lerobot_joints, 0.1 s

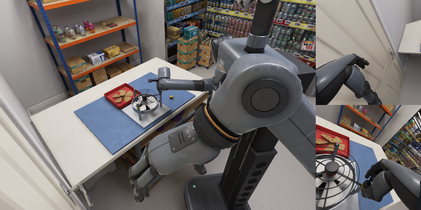R joints -19 16 2 120 -20 -99 85, 352 -458 166, 2 1 -100, 0 -100 -1, 31, tips 17 23 123, 26 70 125, 6 71 125, -13 40 66. L joints -5 88 50 121 94 -98 28, 429 416 615, 0 0 -100, -100 0 0, 96, tips 17 13 122, 29 -106 123, 6 -107 125, -18 -107 121. Torso joints 863. Base. Camera 459 601 946, -6 -76 -65, -99 12 -5
{"right_j1.pos": -18.7, "right_j2.pos": 16.3, "right_j3.pos": 2.3, "right_j4.pos": 119.9, "right_j5.pos": -19.6, "right_j6.pos": -99.1, "right_j7.pos": 84.7, "right_grip.pos": 32, "right_thumb_x.pos": 17.0, "right_thumb_y.pos": 23.4, "right_thumb_z.pos": 123.3, "right_index_x.pos": 25.6, "right_index_y.pos": 70.2, "right_index_z.pos": 124.9, "right_middle_x.pos": 5.6, "right_middle_y.pos": 70.8, "right_middle_z.pos": 124.6, "right_ring_x.pos": -13.1, "right_ring_y.pos": 40.2, "right_ring_z.pos": 66.4, "left_j1.pos": -5.1, "left_j2.pos": 88.0, "left_j3.pos": 50.2, "left_j4.pos": 120.7, "left_j5.pos": 93.8, "left_j6.pos": -97.5, "left_j7.pos": 28.4, "left_grip.pos": 100, "left_thumb_x.pos": 16.9, "left_thumb_y.pos": 12.7, "left_thumb_z.pos": 121.9, "left_index_x.pos": 29.1, "left_index_y.pos": -106.0, "left_index_z.pos": 123.5, "left_middle_x.pos": 5.6, "left_middle_y.pos": -106.9, "left_middle_z.pos": 124.6, "left_ring_x.pos": -18.0, "left_ring_y.pos": -107.0, "left_ring_z.pos": 121.0, "t1.pos": 863.2, "forward.pos": 0.0, "left.pos": 0.0, "turn_left.pos": 0.0}

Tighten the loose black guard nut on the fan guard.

{"right_j1.pos": -21.6, "right_j2.pos": 18.0, "right_j3.pos": 2.1, "right_j4.pos": 121.9, "right_j5.pos": -17.3, "right_j6.pos": -94.6, "right_j7.pos": 80.4, "right_grip.pos": 32, "right_thumb_x.pos": 16.9, "right_thumb_y.pos": 23.6, "right_thumb_z.pos": 123.4, "right_index_x.pos": 25.3, "right_index_y.pos": 70.2, "right_index_z.pos": 124.9, "right_middle_x.pos": 5.6, "right_middle_y.pos": 71.4, "right_middle_z.pos": 123.9, "right_ring_x.pos": -13.1, "right_ring_y.pos": 40.2, "right_ring_z.pos": 66.5, "left_j1.pos": -5.1, "left_j2.pos": 87.9, "left_j3.pos": 50.4, "left_j4.pos": 120.8, "left_j5.pos": 93.8, "left_j6.pos": -97.7, "left_j7.pos": 28.5, "left_grip.pos": 100, "left_thumb_x.pos": 16.9, "left_thumb_y.pos": 12.7, "left_thumb_z.pos": 121.9, "left_index_x.pos": 29.1, "left_index_y.pos": -106.0, "left_index_z.pos": 123.5, "left_middle_x.pos": 5.6, "left_middle_y.pos": -106.9, "left_middle_z.pos": 124.6, "left_ring_x.pos": -18.0, "left_ring_y.pos": -107.0, "left_ring_z.pos": 121.0, "t1.pos": 863.2, "forward.pos": 0.0, "left.pos": 0.0, "turn_left.pos": 0.0}
